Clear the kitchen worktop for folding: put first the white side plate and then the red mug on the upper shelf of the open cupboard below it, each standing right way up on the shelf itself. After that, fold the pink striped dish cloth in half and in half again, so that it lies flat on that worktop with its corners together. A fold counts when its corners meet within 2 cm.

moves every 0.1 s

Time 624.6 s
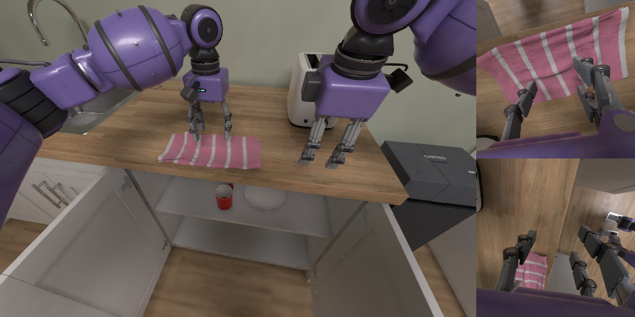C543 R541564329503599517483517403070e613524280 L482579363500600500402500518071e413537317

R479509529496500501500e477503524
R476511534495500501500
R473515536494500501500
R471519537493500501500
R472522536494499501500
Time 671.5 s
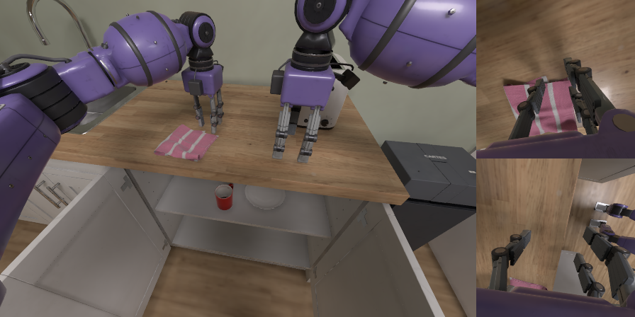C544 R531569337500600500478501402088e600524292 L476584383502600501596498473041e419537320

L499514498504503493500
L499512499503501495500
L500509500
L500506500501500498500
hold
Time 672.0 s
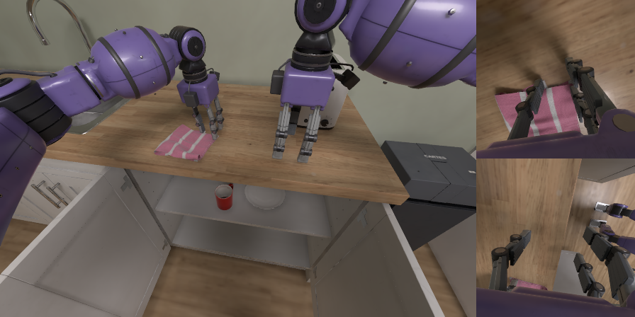C544 R531569337500600501478501402088e600524292 L476589382511599507595492470045e413541317

L500504500
R500501501
L500504500499500500493
hold
hold
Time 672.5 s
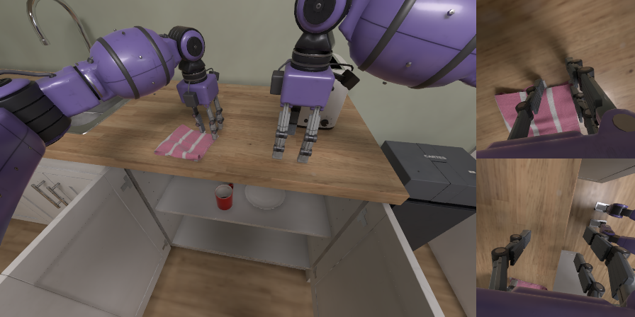C544 R531569337500600501478501402088e600524292 L476589382511599506595492470043e413541317

L500504500500500500504
hold
hold
hold
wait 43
L500504500500500500493
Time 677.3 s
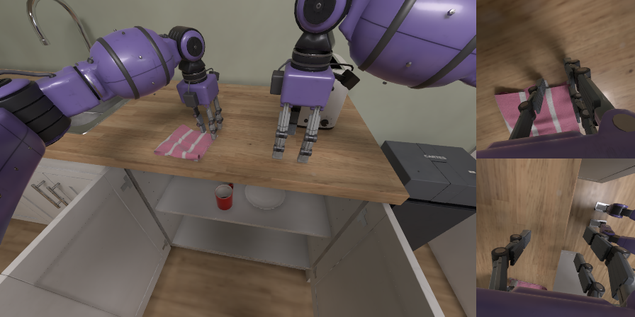C544 R531569337500600501478501402088e600524292 L476589382511599507595491470039e413541317

L501504499
L502505499499500499490
L503505499499500498490
L502505500499500498490
L503505499
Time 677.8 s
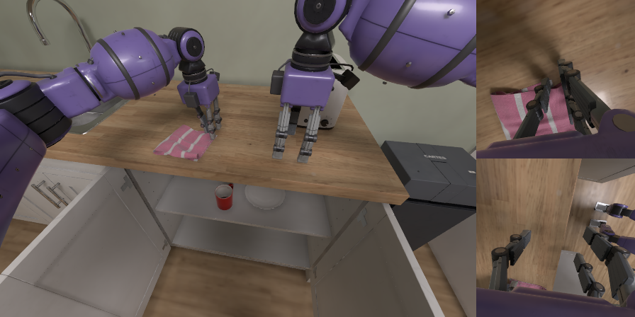C544 R531569337500600501478501402088e600524292 L477589382514599505595488470019e413541317

L503505499500500498491
L503505499499500497500
L502505500499500497496
L503506500499500497500
L502506500499500496495
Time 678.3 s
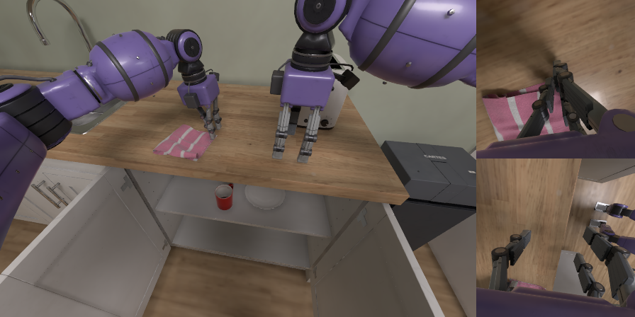C544 R531569337500600501478501402088e600524292 L479590381520598503594482470004e412542317

L503506499498500494500
L502507500498499492500
L501507500497500489500
L501507500497500490500
hold
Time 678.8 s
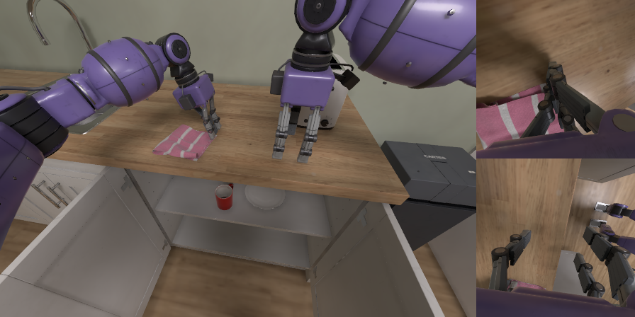C544 R531569337500600501478501402088e600524292 L480590381535594498590466472000e410546315

L501507500500500499500
hold
hold
hold
hold
hold
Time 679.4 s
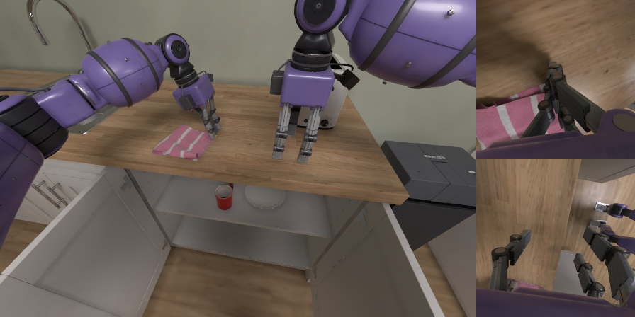C543 R531569337500600501478501402088e600524292 L480590381536593498589465472000e409546315

hold
hold
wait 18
L500498500
L500490500500501501524
L499487500501503506500
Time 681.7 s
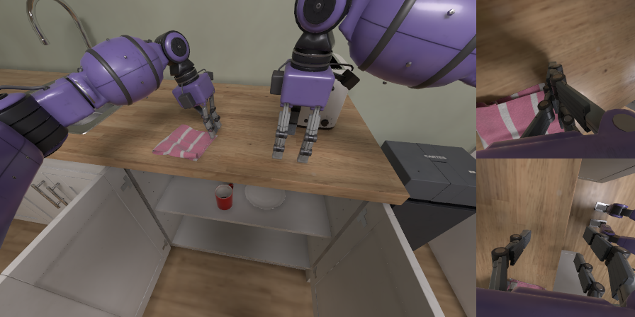C544 R531569337500600500478501402088e600524292 L480588381535594498590466471000e410545315

L498489500503506512500
L498492501503508516500
L497495502502508516500e520484510
L497499502502508516500
L497500501502508515500
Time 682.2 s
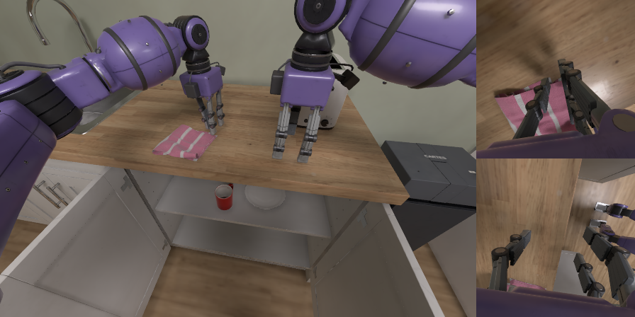C544 R531569337500600500478501402088e600524292 L479585381508600499590492458024e419538319

L499500501501505509500
L500500501
hold
hold
L498505500501502499503
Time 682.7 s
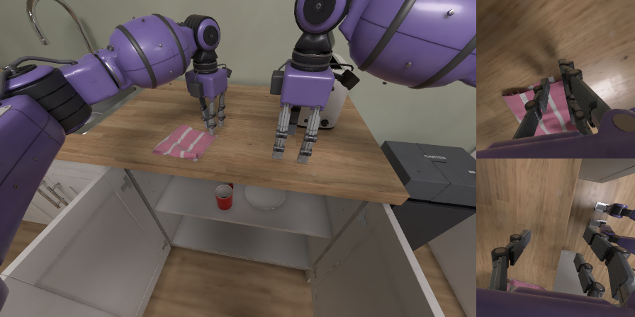C544 R531569337500600500478501402088e600524292 L478585381500600500589500454024e422537321

L497510501501503498500
L498512501500502498500
L500511501
L501508500
L501506500
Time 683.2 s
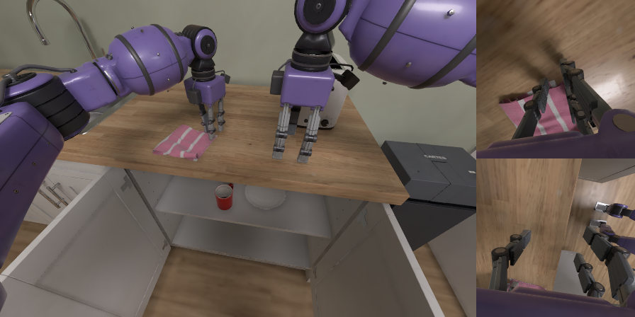C544 R531569337500600501478501402088e600524292 L478589382502600500587498451027e420540320

hold
L499505500500500500494
hold
hold
hold
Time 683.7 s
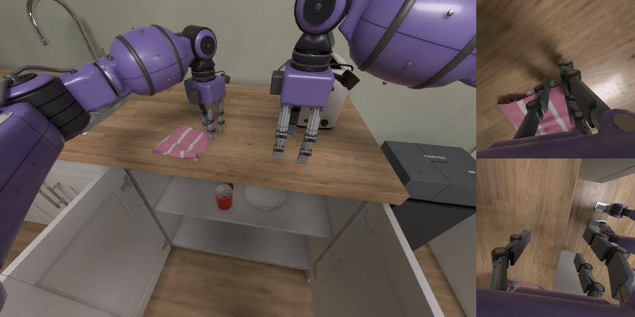C544 R531569337500600501478501402088e600524292 L478590382503600500587497451021e420540320

L499505501
hold
L499505501501500501496
hold
L497505502501500500495
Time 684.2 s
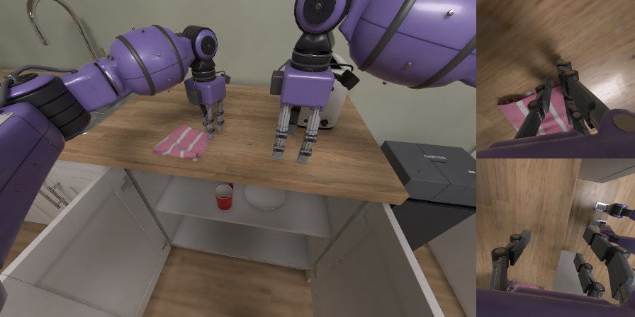C544 R531569337500600501478501402088e600524292 L478590382503600500587498451015e420540320

L496506502
L496506502500500500497
L497506502
L497506502501500501497
L496506502
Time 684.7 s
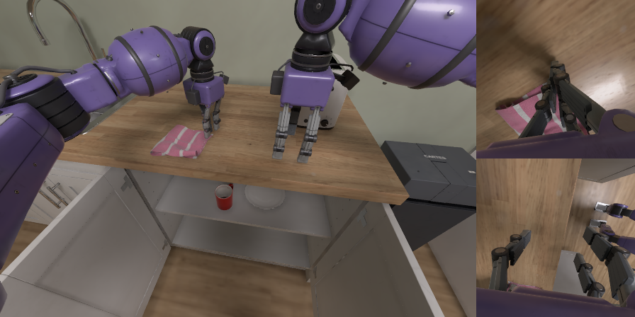C544 R531569337500600501478501402088e600524292 L476590383503600500587498451000e420540320

L496505502501500500506
L496506503
L496506503
hold
hold
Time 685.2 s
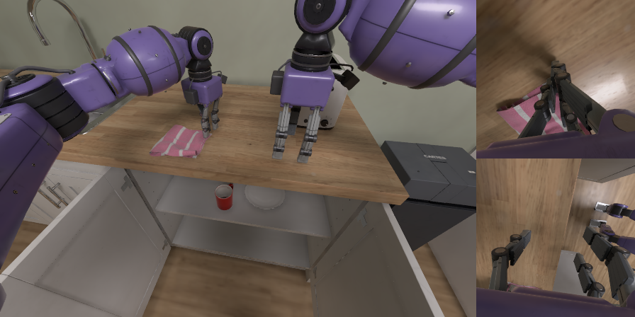C543 R531569337500600501478501402088e600524292 L475590383503600500587497451001e419540320

hold
R495501504501496502491 L500497500
R489501507503491503482 L499489500501499500518
R485501509505488504500 L496488503502497500500
R481500510506485505473e496501503 L492491505503494500529
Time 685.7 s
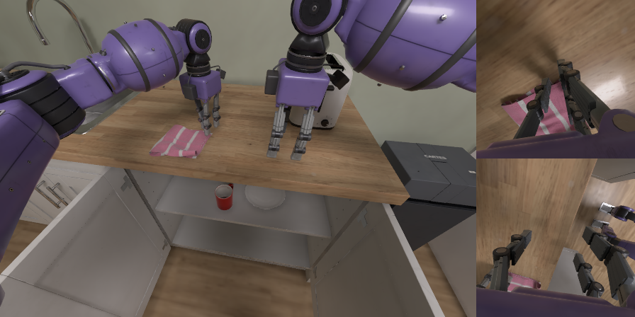C544 R526569340495600505492505400080e599526293 L474586384503600502589499454022e419539320

R479501511507484505500 L487493509504490499500
R479502512507484506479 L484495511505488499529
R479503512507484506500 L484497511505488499500
R479502512507484506490 L485498511505488499524
R479503511507484506500 L485499511505489499500
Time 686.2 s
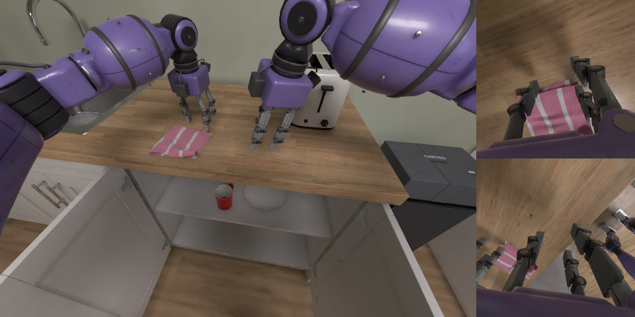C544 R514570347481597515522519404043e596529295 L466584390503599512597500475070e414538317

R479504511507484506491 L485501510504490499500
R479505511507484506500 L488502508504491499500
R479505510507484506500 L492503506503493500500
R479504510507484506500 L496501503502496500500
R479505510507484505500 L498500501
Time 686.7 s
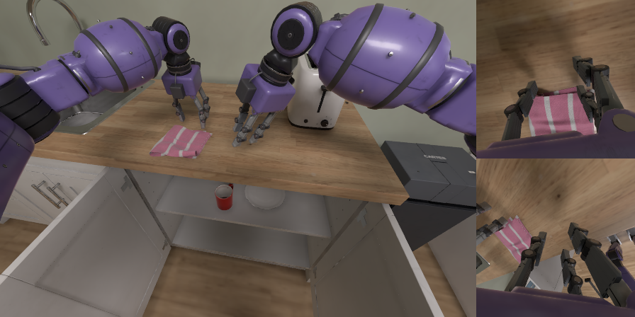C544 R502573353465592518548534419035e593536297 L461585393502598517599500487070e410538316

R480506510507484505500
R480506509507484506500e496511502
R480506509507484506500
R481506509507484506500
R481507508507484506500
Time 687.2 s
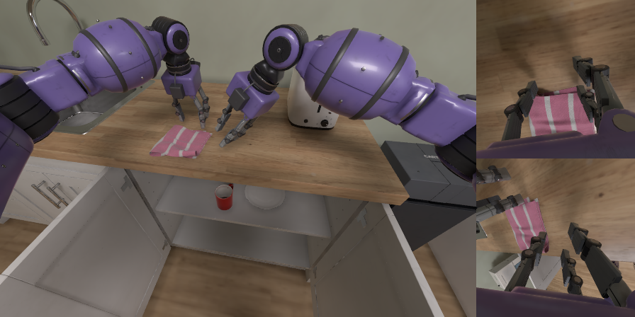C544 R491576358450585517565549443035e589543300 L461585393502598518599500487070e410538315

R481506508507484506500
R482506508507484506500 Le500497500
R483507507507484506500
R484507507507484506500
R485508506507485505500
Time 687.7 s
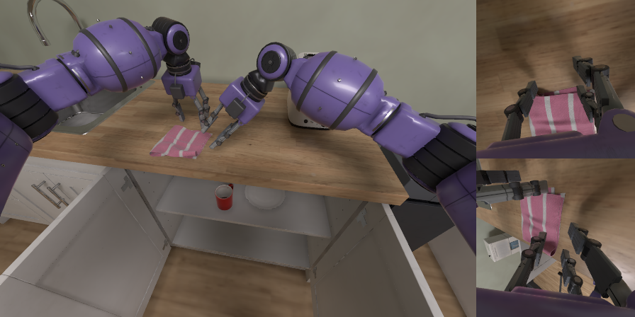C544 R481580362437577509573563472035e582551302 L461585393502598518599500487070e410538315

R486507505506486505500
R488506504505487505500
R491505503505489504500
R494503502504492502500
R497502501
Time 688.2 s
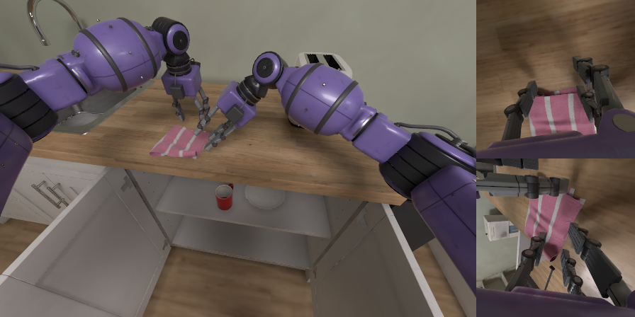C544 R476583364431572502572569493035e576557303 L461585393502598518599500487070e410538315

hold
hold
R500500500500500501500
hold
R500500500500500500500
R500501500
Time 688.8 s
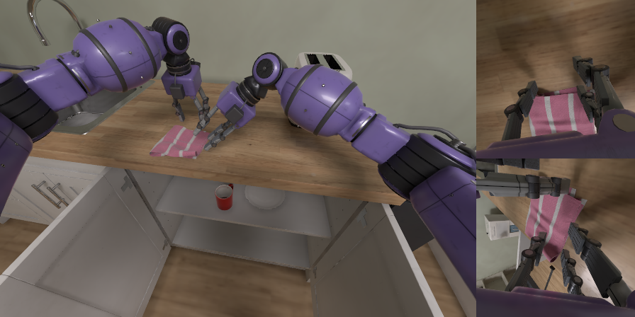C544 R476583364430572502571570493035e576557303 L461585393502598518599500487070e410538315

R496504501 L500503501
R492507502 L501507502
R492508502 L500509501
R495508501 L500507500
R497506500 L500506500
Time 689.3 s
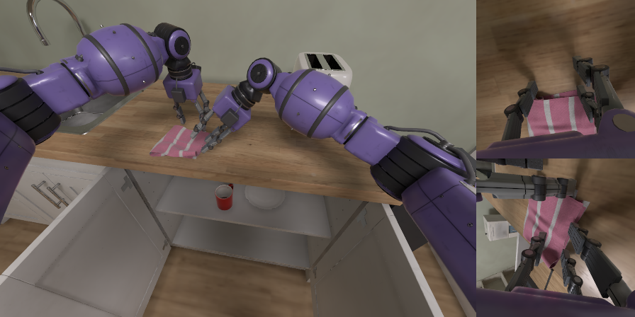C544 R473586364431572502572569493035e573559303 L461589393502598517599500487070e410539315

R499504500 L500505500
L501504500
L502503499
L503502499
L505502498
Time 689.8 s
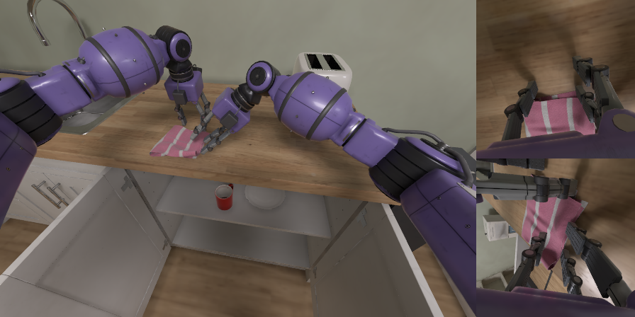C544 R472587364430572502572569493034e573559304 L462590393503598517599500487070e410540316

L506502498
L507502498
L507501497
L507501497
L507501498
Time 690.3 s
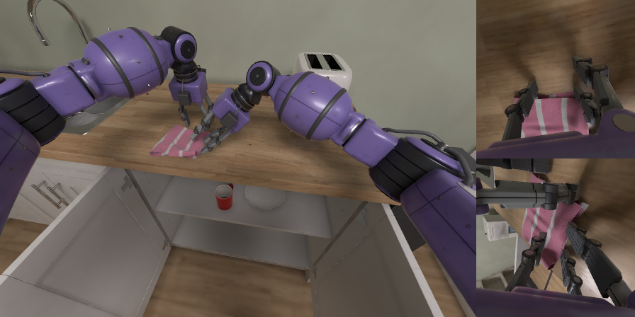C544 R472587364430572502572569493034e573559304 L465590392502598517599500487069e411540316

L506501499
L504501499
hold
hold
hold
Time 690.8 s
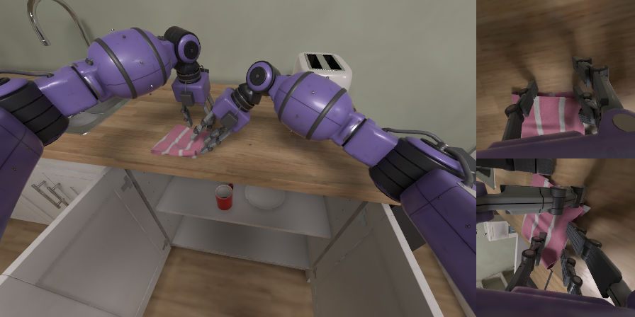C544 R472587364430572502572570493034e573559304 L467590391502598517599500487069e412540317

L502501500
L504501500
L505501500
L504501500
L503501500
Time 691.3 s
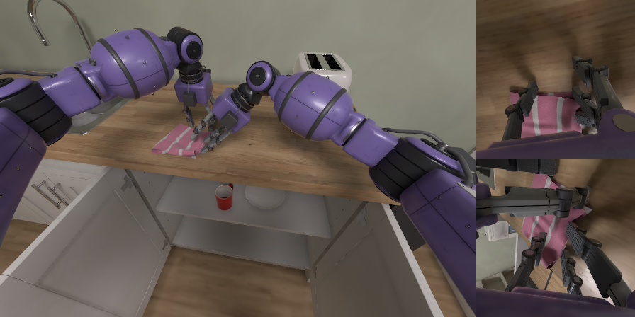C544 R472587364430572502572569493034e573559304 L469590391502598517599500487069e413541317

hold
L499497501
L497493502
L492488506500500500500
L487486509
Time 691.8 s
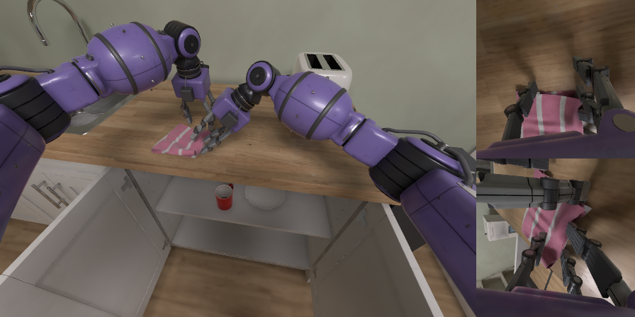C544 R472587364430572502572570493034e573559303 L467587392502598517599500487070e413539317

R502498500 L481488512
R505496499e506495500 L477491514
R512493498 L481494512e499493500
R518491496 L488496508
R517492497 L495498504
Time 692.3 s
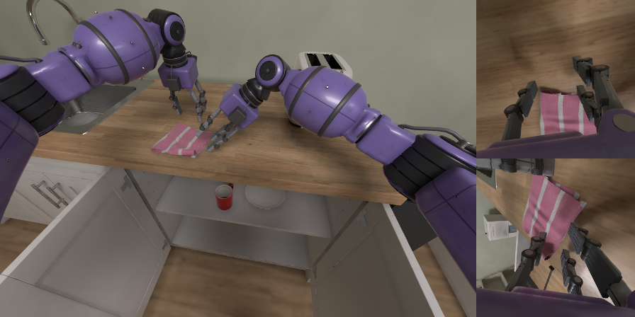C544 R479584363430572502572570493035e578557302 L457582399502599517599500487070e413536317

R511495498
R505497499 L500501500
R501499500
hold
hold
R497501502500506501500 L505502496499500500500
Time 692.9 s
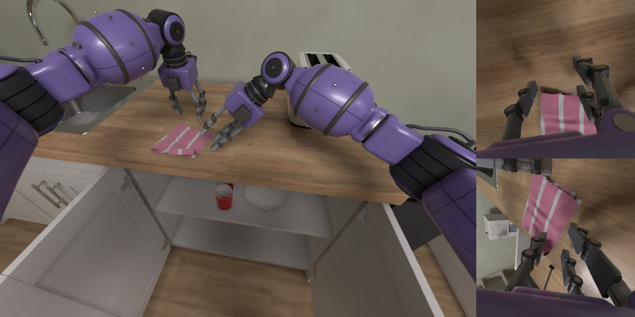C544 R481583363430572502572570493035e580557302 L457582399502598517599500487070e413536317

R495501503501512503500 L512504492498500500500
R496501503501513503500 L518506488
R496500505501512503500 L520507487
R494503507500508502500 L515509490
R493505509500503501500 L509509494
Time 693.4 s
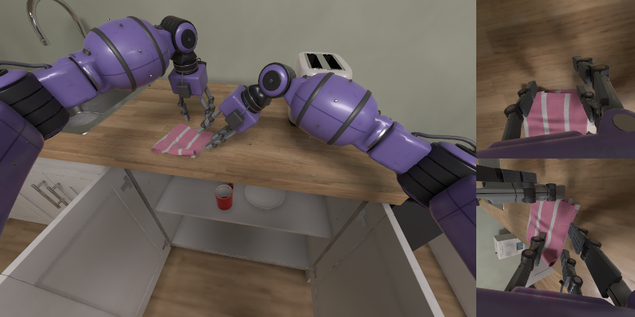C544 R478583366429568517565573479035e583559300 L466586393502599516599500487070e414538317

R492506509 L504508497
R492507506 L501508499
R496508503 L500507500
R498507501 L500506500
R500505500 L502503500
